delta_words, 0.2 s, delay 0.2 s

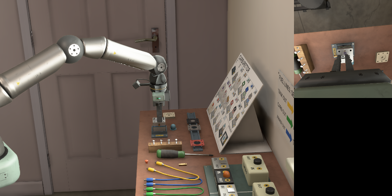R 11 777 1826, 0 100 0, 1 0 100, 13. Base. Camera 845, -2 35 94, 100 5 0

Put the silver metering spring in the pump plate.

R right 2 up 22 near 9 cw 3 B500500500
